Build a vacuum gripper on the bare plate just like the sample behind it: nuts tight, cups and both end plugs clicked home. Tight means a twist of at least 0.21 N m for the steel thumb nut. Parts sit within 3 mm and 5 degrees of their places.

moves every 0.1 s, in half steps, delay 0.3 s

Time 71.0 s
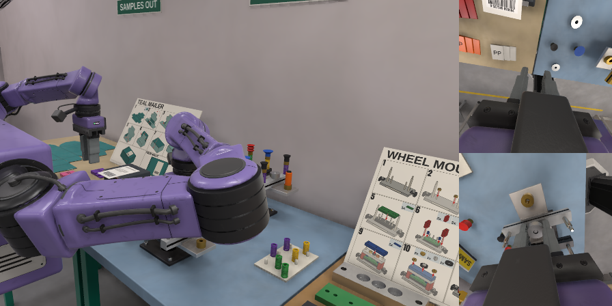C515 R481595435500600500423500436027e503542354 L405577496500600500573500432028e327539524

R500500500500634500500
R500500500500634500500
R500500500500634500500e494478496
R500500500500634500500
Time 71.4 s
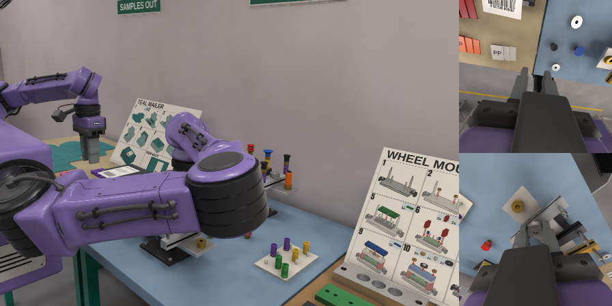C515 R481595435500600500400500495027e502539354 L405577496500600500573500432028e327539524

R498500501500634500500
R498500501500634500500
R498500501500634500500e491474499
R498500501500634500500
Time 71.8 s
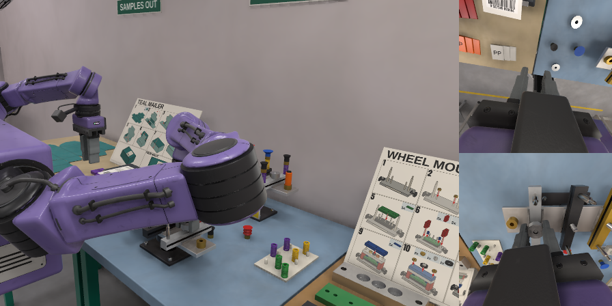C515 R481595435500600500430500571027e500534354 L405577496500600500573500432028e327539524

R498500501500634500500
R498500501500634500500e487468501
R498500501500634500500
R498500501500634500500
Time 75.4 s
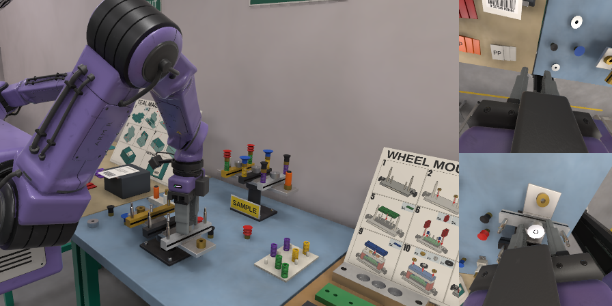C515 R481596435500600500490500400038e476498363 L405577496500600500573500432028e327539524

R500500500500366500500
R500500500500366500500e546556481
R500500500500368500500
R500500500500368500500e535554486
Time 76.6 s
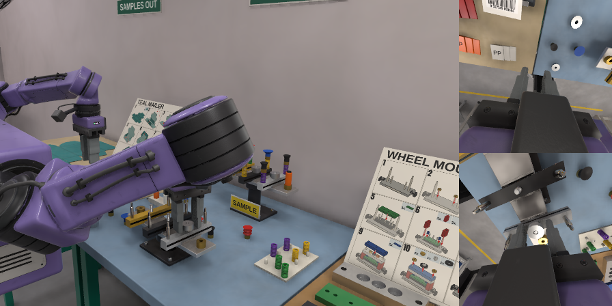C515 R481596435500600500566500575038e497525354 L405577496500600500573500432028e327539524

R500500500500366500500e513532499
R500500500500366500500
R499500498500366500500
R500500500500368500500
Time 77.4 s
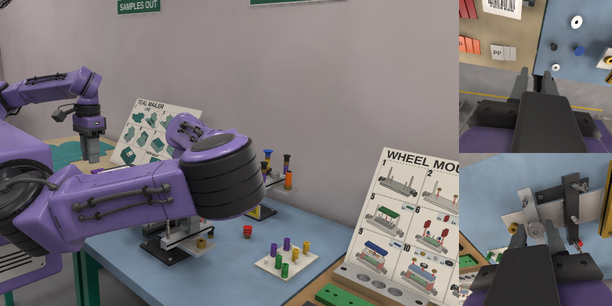C515 R481596435500600500419500559038e501536354 L405577496500600500573500432028e327539524

R500500500500366500500e507528501
R500500500500366500500
R500500500500392500500
R500500500500436500500
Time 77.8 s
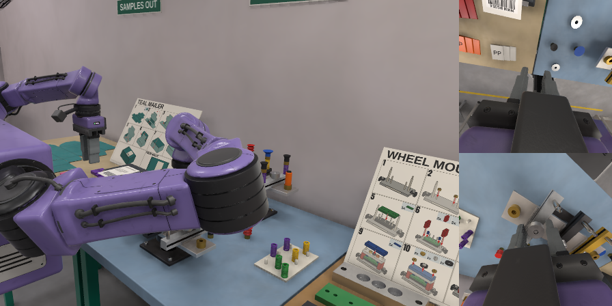C515 R481596435501600500402500479038e502540354 L405577496500600500573500432028e327539524

hold
hold
hold
R500500500501500502462
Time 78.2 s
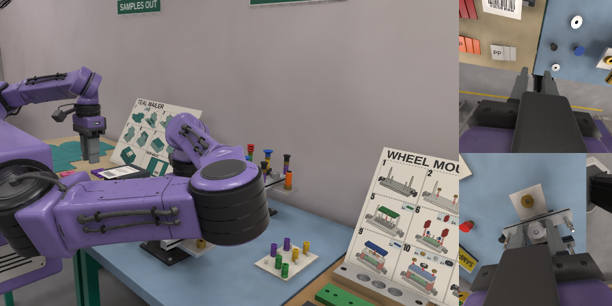C515 R481596435501600500424500435038e503543354 L405577496500600500573500432028e327539524

hold
R500500500500500500500
hold
R500500500500508500500
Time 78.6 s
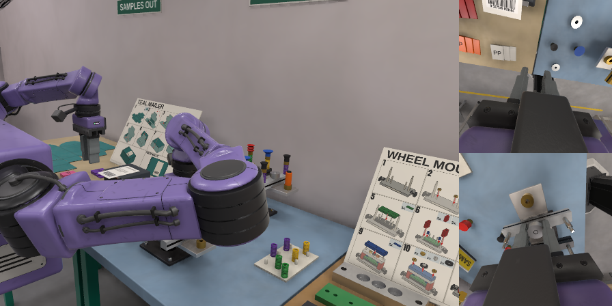C515 R481596435500600500424500435027e503543354 L404577496500600500573500432028e327539524

R500500500500546500500
R500500500500590500500
R500500500500622500500e497484497
R500500500500632500500
R500500500500634500500
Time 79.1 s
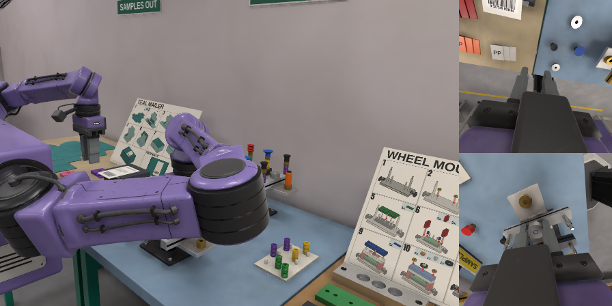C515 R481596435500600500410500456027e502542354 L405577496500600500573500432028e327539524

R500500500500634500500
R500500500500634500500
R500500500500634500500e493476499
R498500501500634500500
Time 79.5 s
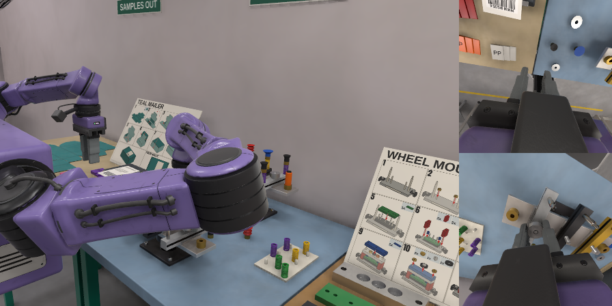C515 R481596435500600500407500536027e501538354 L405577496500600500573500432028e327539524

R498500501500636500500
R498500501500636500500e490472502
R498500501500634500500
R498500501500634500500
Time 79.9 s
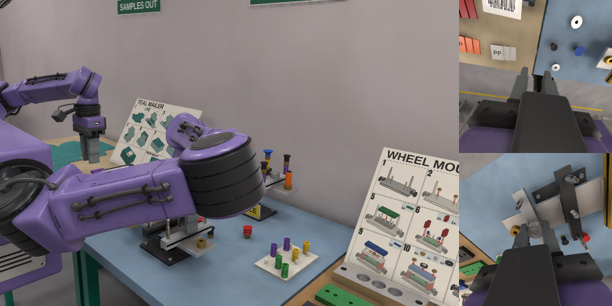C515 R481596435500600500464500593027e500533354 L405577496500600500573500432028e327539524

R498500501500634500500e487468501
R498500501500634500500
R498500501500634500500
R498500501500634500500e481462506
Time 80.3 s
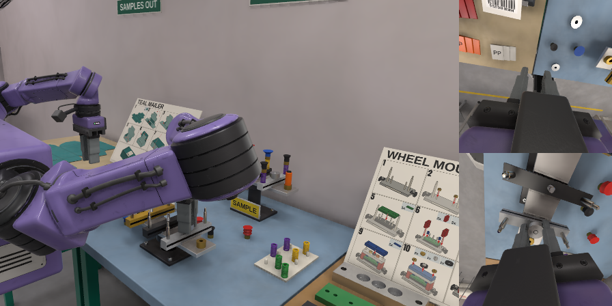C515 R481596435500600500546500589027e498527354 L405577496500600500573500432028e327539524

R499500503500634500500
R499500503500634500500e477460507
R499500503500634500500
R499500503500634500500e470454510
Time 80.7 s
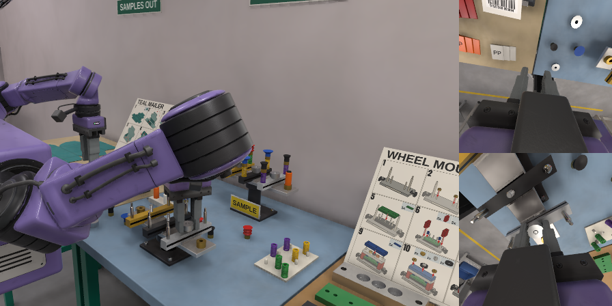C515 R481596435500600500597500526027e494520355 L405577496500600500573500432028e327539524

R499500503500634500500
R499500503500634500500e461448516
R499500503500634500500
R501500502500634500500e451446524
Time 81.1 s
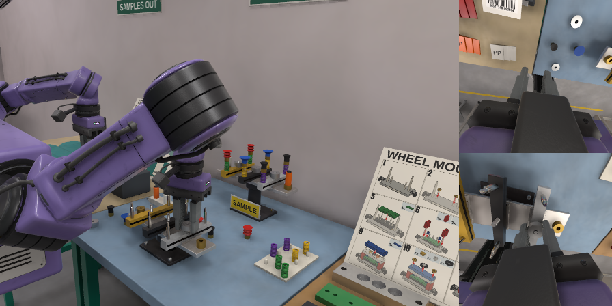C515 R481596435500600500584500446027e489512357 L405577496500600500573500432028e327539524

R501500502500634500500
R501500502500634500500e441448530
R501500502500634500500
R500500500500634500500e433452537
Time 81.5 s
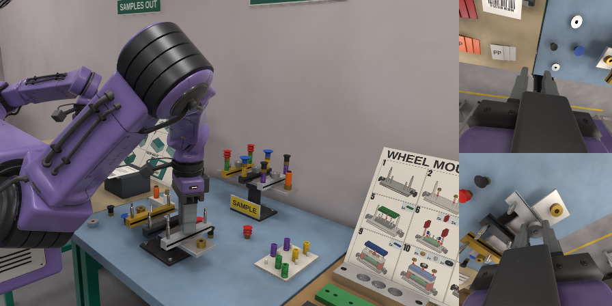C515 R481596435500600500516500401027e480502361 L404577496500600500573500432028e327539524

R500500500500628500500
R500500500500588500500e455474529
R500500500500544500500
hold
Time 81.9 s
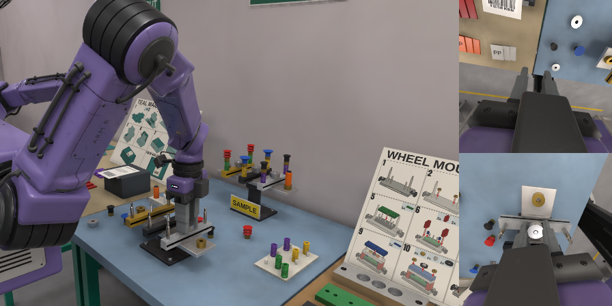C515 R481596435500600500438500422027e468493367 L405577496500600500573500432028e327539524

hold
hold
R500500500500498500511
hold
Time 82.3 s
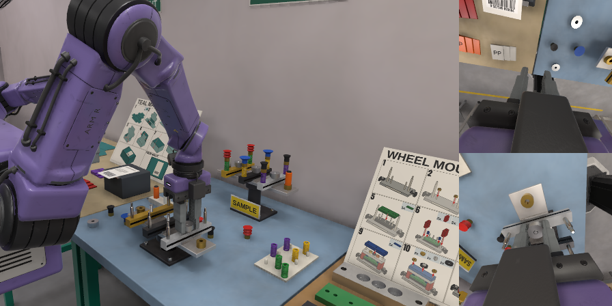C515 R481596435500600501424500435027e465491369 L405577496500600500573500432028e327539524

hold
hold
R500500500500492500500
R500500500499454498500e526514485
R500500500499410498500
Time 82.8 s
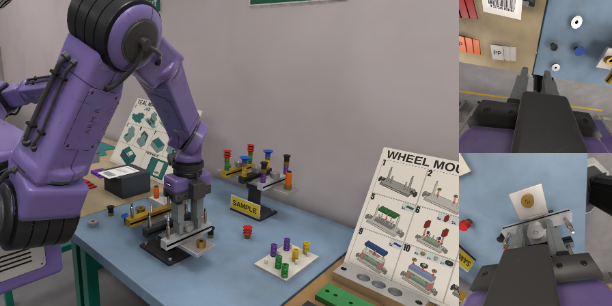C515 R481596435500600501424500435038e465491369 L405577496500600500573500432028e327539524

R500500500500378500500e565542463
R500500500500368500500e569550462
R500500500500366500500
R500500500500366500500e561556469
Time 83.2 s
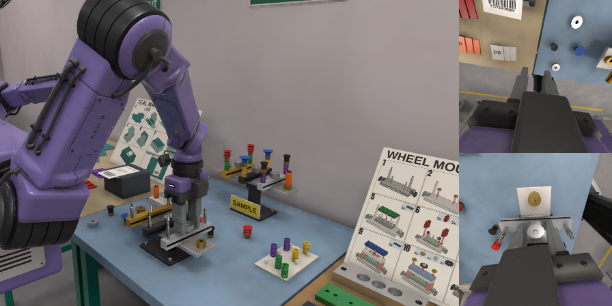C515 R481596435500600500460500408038e472495365 L404577497500600500573500432028e327539524

R500500500500366500500
R500500500500368500500e553560477
R502500499499368498500
R502500499499366498500e543556483
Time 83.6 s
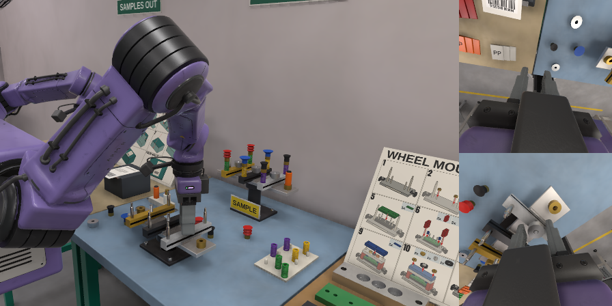C515 R481596435500600500542500409038e483505359 L404577496500600500573500432028e327539524

R500500500500366500500
R498500501500366500500
R500500500500366500500e529548491
R500500500500366500500
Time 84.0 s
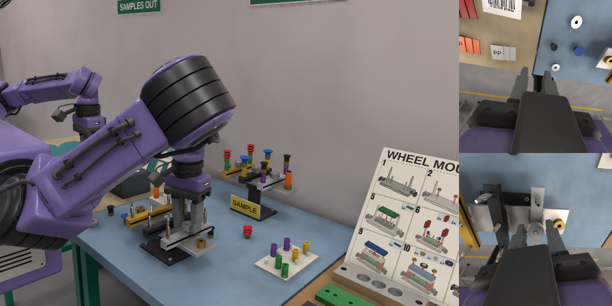C515 R481596435500600500595500470038e491515356 L405577496500600500573500432028e327539524

R500502500500366500500
R500500500500368500500e520540496
R500500500500366500500
R500500500500366500500
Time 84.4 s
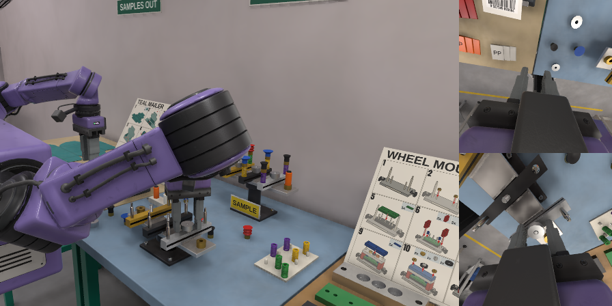C515 R481596435500600500586500551038e496523354 L405577496500600500573500432028e327539524

R500500500500366500500
R500500500502366499500e512534497
R500500500502366499500
R499500498502366499500
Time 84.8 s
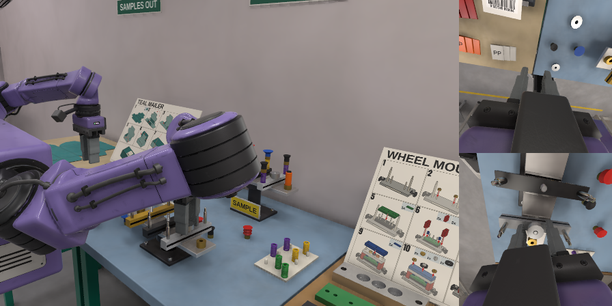C515 R481596435500600500520500598038e499529354 L405577496500600500573500432028e327539524

R499500498500366500500e511532500
R500500500500366500500
R500502500500366500500
R500500500500366500500
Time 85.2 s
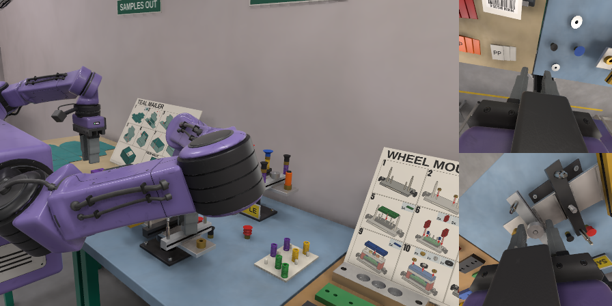C515 R481596435500600500441500581038e500535354 L405577496500600500573500432028e327539524

R500500500500366500500
R500500500500366500500e507528501
R500500500500366500500
R500500500500374500500
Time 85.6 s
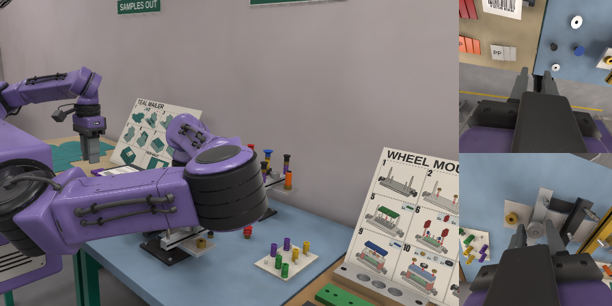C515 R481596435500600500401500510038e502539354 L405577496500600500573500432028e327539524

R500500500500414500500
R500500500500458500500
R500500500500488500500
hold
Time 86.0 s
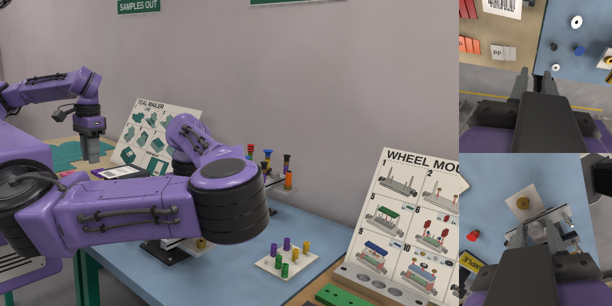C515 R481596435500600500421500439038e503543354 L405577496500600500573500432028e327539524

hold
R500500500500500500462
hold
hold
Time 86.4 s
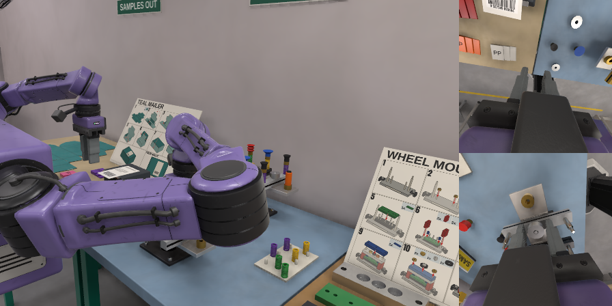C515 R481596435500600500424500435038e503543354 L405577496500600500573500432028e327539524

hold
R500500500502508499500
R500500500502548499500
R500500500500592500500
R500500500500622500500e497484497
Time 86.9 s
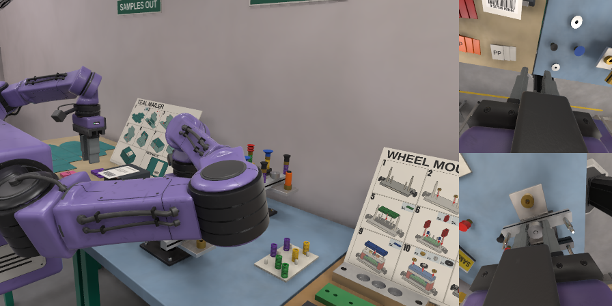C515 R481596435500600500423500436027e503543354 L405577496500600500573500432028e327539524

R500500500500630500500
R500500500500632500500
R500500500500634500500
R500500500500634500500e493476499
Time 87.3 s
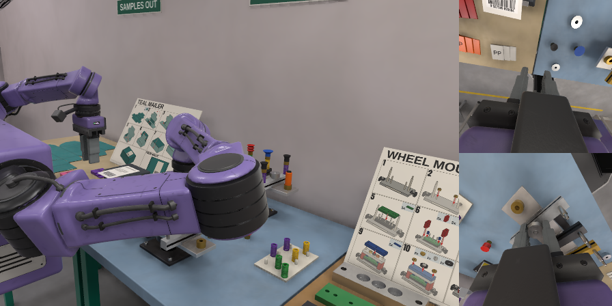C515 R481596435500600500400500495027e502540354 L405577496500600500573500432028e327539524

R500500500500634500500
R500500500500634500500
R498500501500634500500e492474501
R498500501500634500500
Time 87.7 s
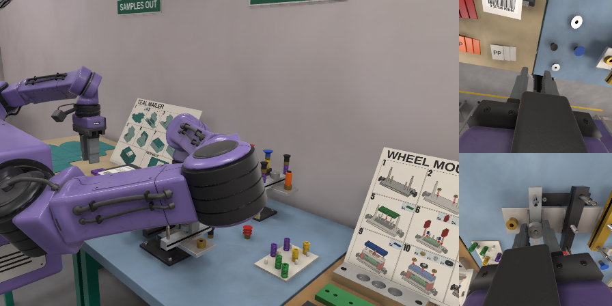C515 R481596435500600500429500570027e501536354 L405577496500600500573500432028e327539524

R498500501500634500500
R498500501500634500500e488470503
R498500501500634500500
R498500501500634500500
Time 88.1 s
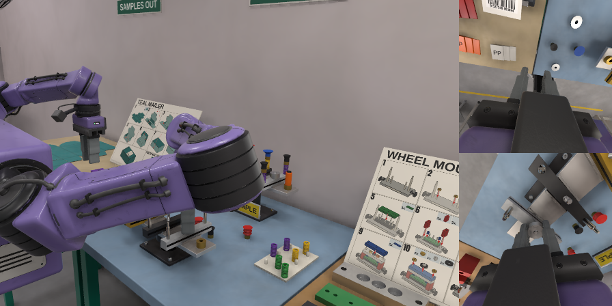C515 R481596435500600500505500600027e499531354 L405577496500600500573500432028e327539524

R498500501500634500500e484466504
R498500501500634500500
R498500501500634500500
R498500501500634500500e478458509
